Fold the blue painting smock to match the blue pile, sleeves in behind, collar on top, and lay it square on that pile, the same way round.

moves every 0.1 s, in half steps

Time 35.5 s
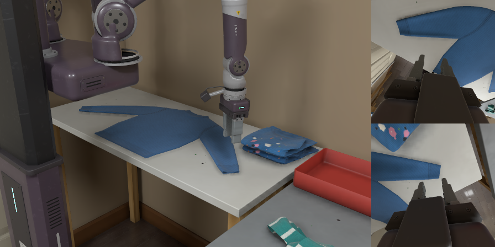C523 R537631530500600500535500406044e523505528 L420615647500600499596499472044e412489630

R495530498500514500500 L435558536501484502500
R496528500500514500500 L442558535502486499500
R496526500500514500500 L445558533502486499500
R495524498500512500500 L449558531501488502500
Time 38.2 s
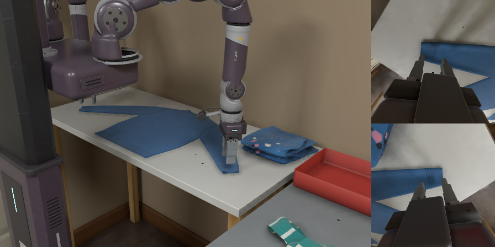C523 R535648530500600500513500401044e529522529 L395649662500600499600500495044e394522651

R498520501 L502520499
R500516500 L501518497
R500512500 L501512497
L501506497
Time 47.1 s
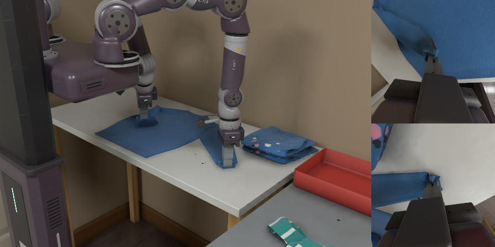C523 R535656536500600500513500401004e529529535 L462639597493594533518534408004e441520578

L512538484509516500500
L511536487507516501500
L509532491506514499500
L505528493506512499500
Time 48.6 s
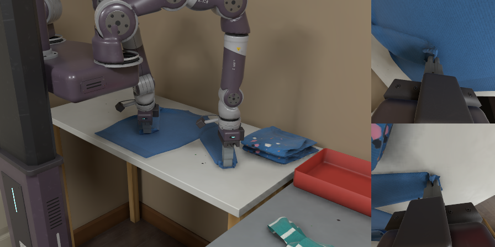C523 R535656536500600500513500401004e529529535 L465651593499591542502542409004e442534572

L498498501500500500530
hold
hold
hold
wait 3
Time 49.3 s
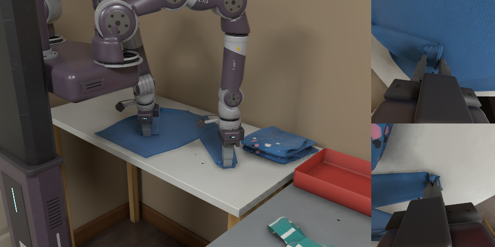C523 R535656536500600500513500401004e529529535 L466651593499591542502542409034e442534572

L498490497
L499478489
L498468485
L497460483
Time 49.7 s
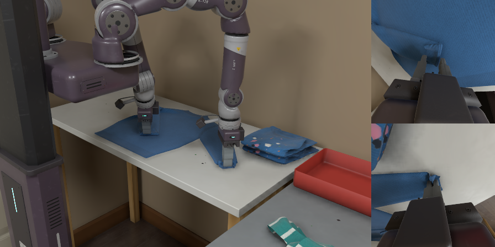C523 R535656536500600500513500401004e529529535 L466647591499591542502542409034e442530571

L496456489497496499500
L496454497493492499500
L493454508490486499500
L488456520487482498500
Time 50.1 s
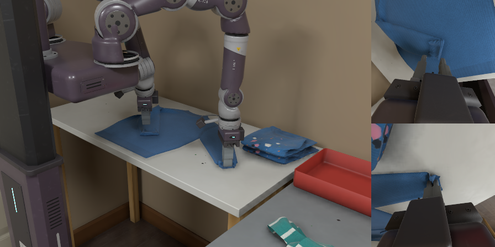C523 R535656536500600500513500401004e529529535 L465637590498593538508538408034e440520572

L484456532485480497500
L481456543483480498500
L481462547483478498500
L480468550483476498500
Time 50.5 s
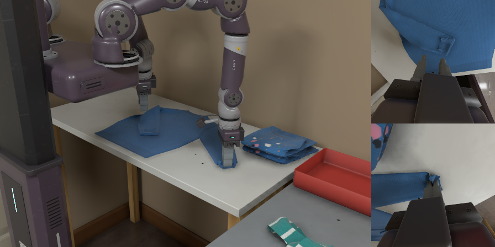C523 R535656536500600500513500401004e529529535 L462628599495597525523525406034e437509583

L478474551486476496500
L478478551491476496500
L479480553491474496500
L480480555491474496500
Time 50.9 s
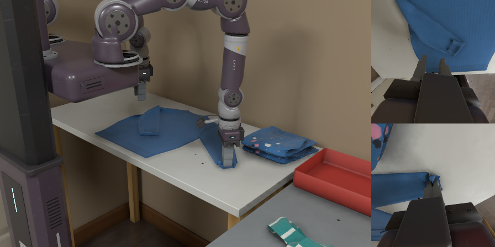C523 R535656536500600500513500401004e529529535 L458623610495599514541515410034e435502595

L479484557493474495500
L478486556493476495500
L478486556493478495500
L480488555495478496500
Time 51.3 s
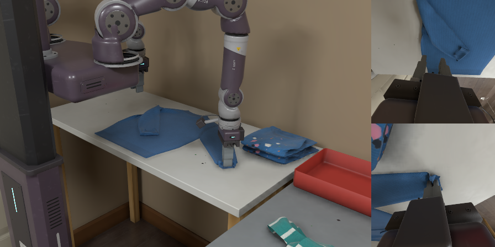C523 R535656536500600500513500401004e529529535 L454621621497600508555508417034e431499606

L481492552495480496500
L483494548494482497500
L485496543495484498500
L486496540496486497500
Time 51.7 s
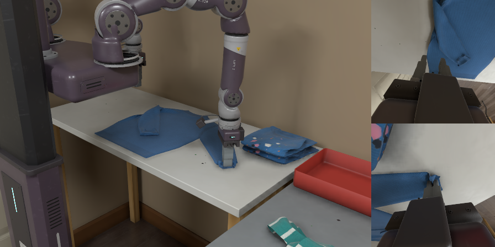C523 R535656536500600500513500401004e529529535 L451619633499600502567503426034e428498614

L486498533498488497500
L491498525499492498500
L493498516499494498500
hold
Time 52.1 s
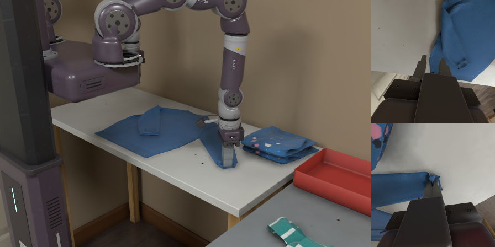C523 R535656536500600500513500401004e529529535 L449619640501600500573500432034e425499618

L497498499500500500500
hold
hold
hold
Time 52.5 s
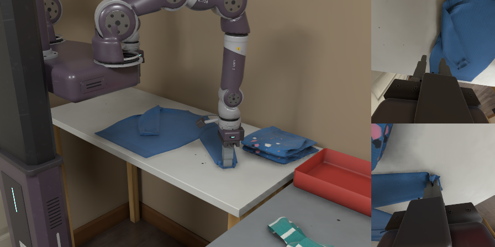C523 R535656536500600500513500401004e529529535 L449619640501600500573500432034e425499618

R498492501500498500500
R497482502500494500500
R493474504500490500500
R491468505502490499500
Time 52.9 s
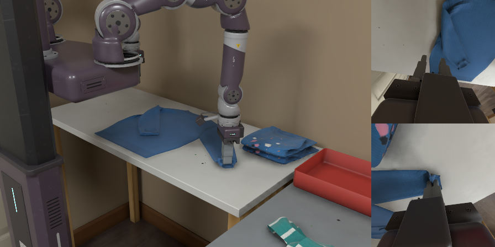C523 R534653536500600500517500401004e528526535 L449619640500600500573500432034e425499618

R489464509500488500500
R488462511500486500500
R485458513500484500500
R480454513498484501500
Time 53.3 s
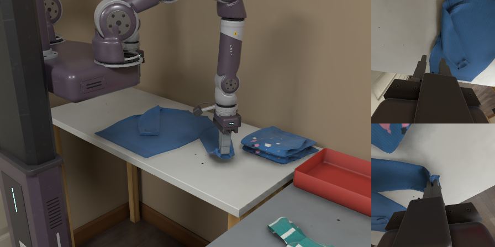C523 R532644539501600500527500404004e526518537 L449619640500600500573500432034e425499618

R476452518498482501500
R473450522497482499500
R468450525497480499500
R466450528497478499500
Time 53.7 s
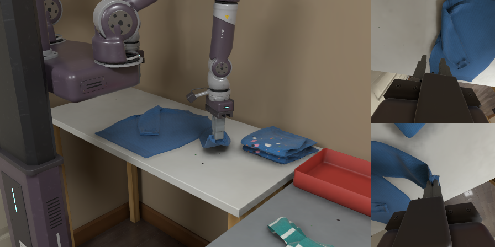C523 R527634543501600498540498408004e521507543 L449619640500600500573500432034e425499618

R460450534497478499500e466452537
R455452539497478499500e458456544
R452456541497476499500
R449460544496476497500 L498500501
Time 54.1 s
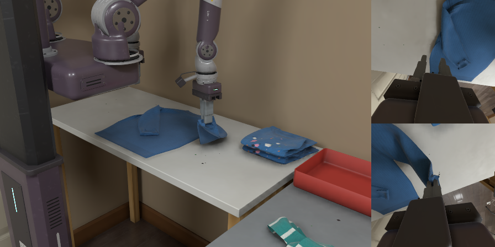C523 R517624552503600496555495417004e512497552 L449619640500600500573500432034e426498619

R444466547496476497500e344488471 Le501504502
R442470551496474497500
R417474565497468499500
R388476583497462502500
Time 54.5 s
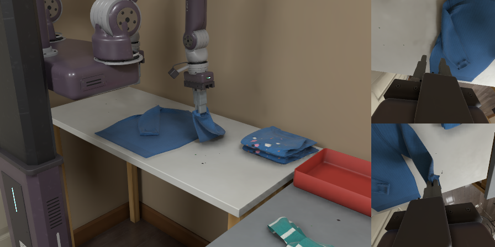C523 R513618558509599492564488424004e499492556 L449619640500600500573500432034e426499619

R373484592497458502500
R380496585496460500500
R417508560495470498500
R441516547496474497500
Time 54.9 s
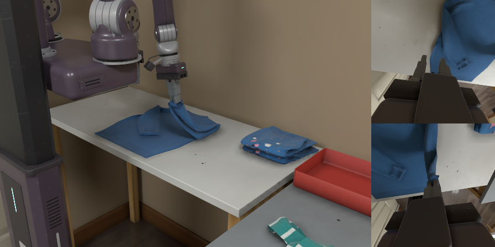C523 R491616576514599490581483444004e476493563 L448619640501600500573499432034e426499619

R449522544497474495500
R450528542496476493500
R451532539495476491500
R454536537495476491500
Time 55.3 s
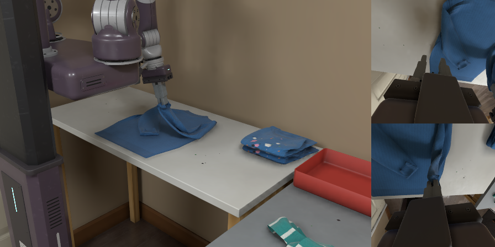C523 R480622586521597490589477461004e464500571 L449619640500600500573500432034e426499619

R460540534497478490500
R465542531499480489500
R471542526500480491500
R475542521498480492500
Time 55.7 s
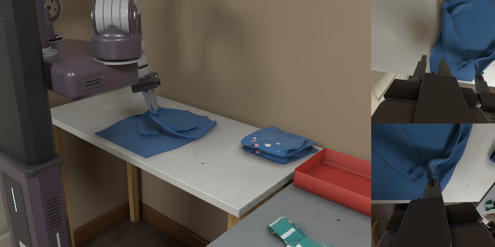C523 R472631593530595492592469476004e455510577 L448619640501600500573500432034e426499619

R479542516498480492500e469546522
R481540515500482491500e472544523
R485538513501484493500e473540522
R489534509501486493500e479536519
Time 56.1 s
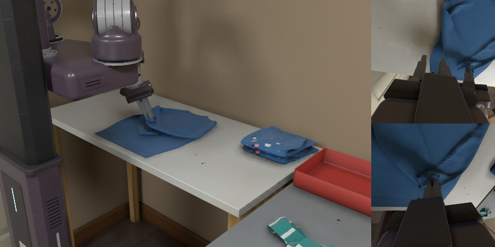C523 R468641597537593495592463489004e448520582 L448619640501600500573500432034e426499619

R492530507501488493500e479532516
R494528506502488495500e482530513
R495524503502490495500e485526511
R496518500500492496500e489520509
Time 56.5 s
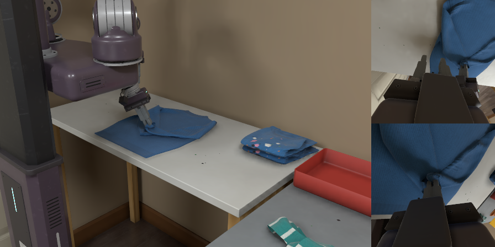C523 R466647599542591498591458497004e444527585 L448619640501600500573499432034e426499619

R497510499e494510506
Re499502503
Re500498500
Re500498500
Re500498500
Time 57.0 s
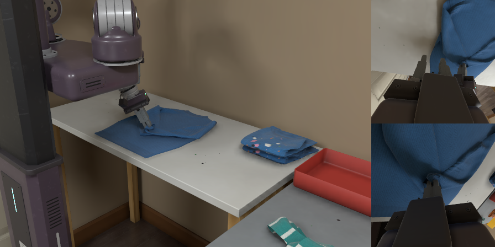C523 R466649599543590499590457499004e443528586 L448619640501600500573499432034e426499619

Re500498500
Re500500500
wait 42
R498494497502498499500
R494490494502496499500
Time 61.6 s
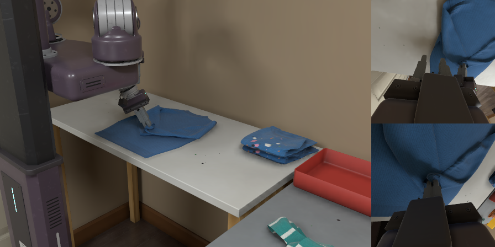C523 R466648599543590499590457499004e443528586 L448619640501600500573499432034e426499619

R492486491500494500500
R493484488500494500500
R491484489500492500500
R489488485500492500500
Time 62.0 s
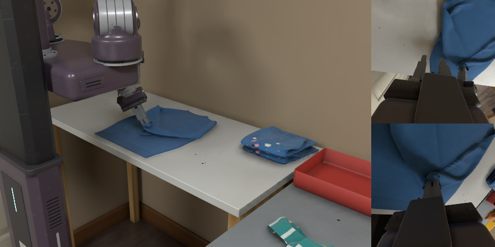C523 R464645597543590502590457504004e441525584 L448619640501600500573499432034e426499619

R488492484500490500500
R488494484500490500500
R487500482498492501500
R487506482498492501500
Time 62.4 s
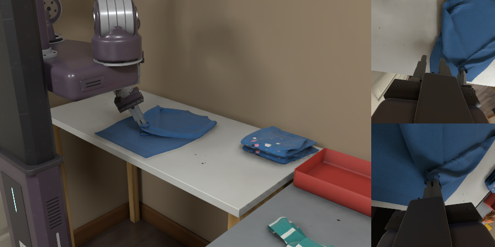C523 R461645593543590504590457511004e439524582 L448619640501600500573499432034e426499619

R490510483500492500500
R491512484500492500500
R491516484501492502500
R492516486501494502500
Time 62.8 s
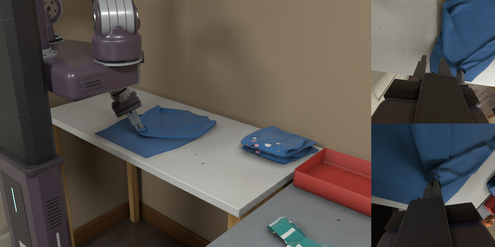C523 R459647591542590507589457515004e437526580 L448619640501600500573499432034e426499619

R496514489500496500500
R495510491500496500500
R497506495
hold
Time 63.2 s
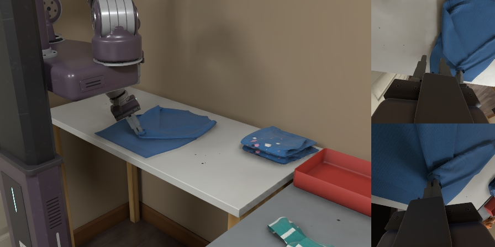C523 R458650589542591508589458518004e436529579 L448619640501600500573499432034e426499619

R501498497
hold
hold
R499498498500500500530
hold
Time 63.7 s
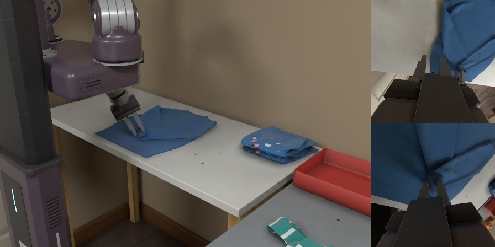C523 R458650589542591508589458518033e436529579 L448619640501600500573499432034e426499619

hold
hold
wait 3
Re497500506
hold
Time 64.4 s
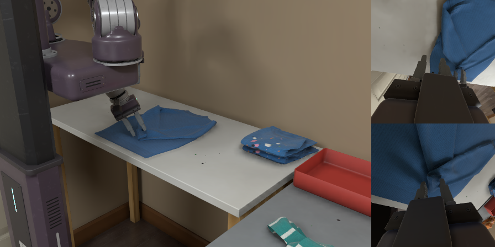C523 R458650589542591508589458518034e435529579 L448619640501600500573499432034e426499619

Re488500527
hold
Re485500538
hold
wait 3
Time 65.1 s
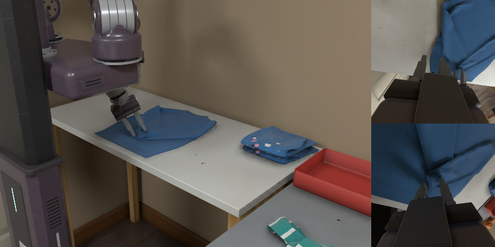C523 R458650589542591508589458518034e435529580 L448619640501600500573499432034e426499619

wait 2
R498498497501500502500
R495500496499500507500
R493502495497500511500
R488504495496500514500
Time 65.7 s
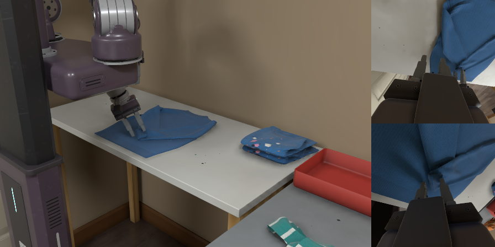C523 R458650589539592507590461518034e437528580 L448619640501600500573499432034e426499619

R485504494496500518500
R484504495497500520500
R481504495497500523500
R478506494496500525500
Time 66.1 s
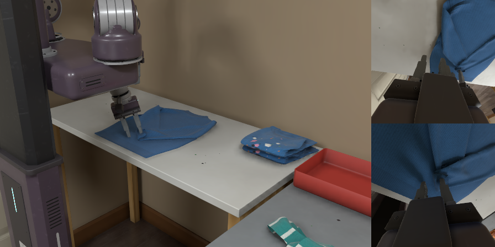C523 R454652588524597504595476519034e441527579 L448619640501600500573499432034e426499619

R475506491494500526500
R471506493494500526500
R466504492497502523500
R458500487498502517500
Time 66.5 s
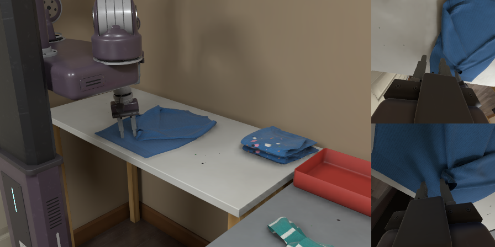C523 R449653587507600501598493520034e445527579 L448619640501600500573499432034e426499619

R455494489499502510500
R455488493498504505500
R467482498498512501500
R481474504500522500500
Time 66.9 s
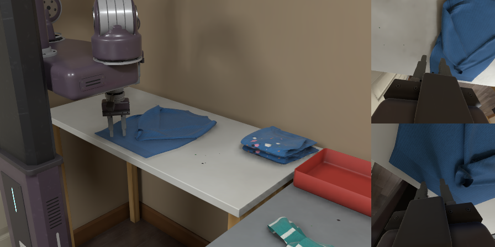C523 R439651586501600499599499515034e440524578 L448619640501600500573499432034e426499619

R489468509500526500500
R491464508500526500500
R491466505500526500500
R492468507500528500500
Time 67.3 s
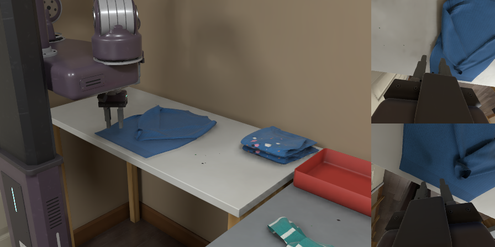C523 R437644588501600499600499497034e438517580 L448619640500600500573499432034e426499619

R491474509500528500500
R490478510500526500500
R491480512500526500500
R489482513500526500500
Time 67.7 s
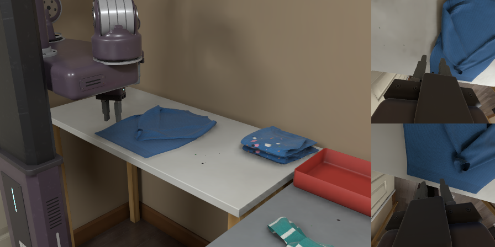C523 R434638591501600499597499474034e436512583 L448619640501600500573499432034e426499619

R489484513502524499500
R489486513502522499500
R490488515500520500500
R491490512500518500500
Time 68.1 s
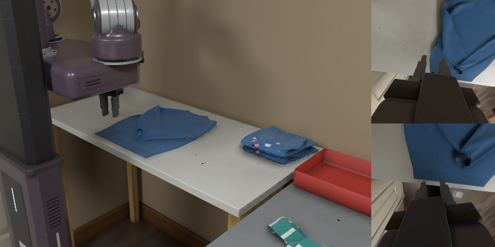C523 R432636594501600500591499459034e434509586 L448619640501600500573499432034e426499619

R490492510501516502500
R492492511501514502500
R496492509500512500500
R495494507499510498500
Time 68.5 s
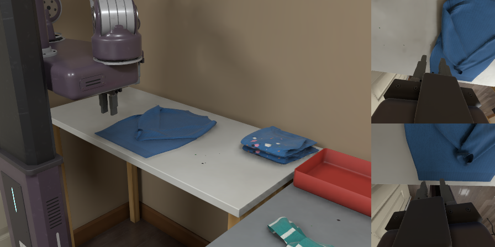C523 R431634597500600500585500448034e433508588 L448619640501600500573499432034e426499619

R496496505e499500494 Le499502498
Re503500494
hold
hold
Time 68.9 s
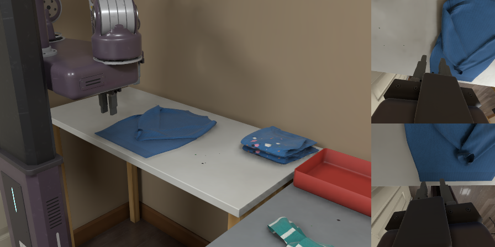C523 R430634597501600500584499446034e432508588 L448619640501600500573499432034e425499618

hold
hold
hold
hold
R499502498500502500494 L506500503500500500506
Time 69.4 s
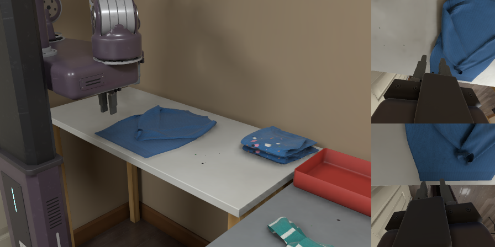C523 R430634597501600499584499446034e433507588 L448619640501600500573499432034e425499618

R498506501 L517504509
R497510504500502500500 L525510516
R496512505500502500500 L528514521
L527516519
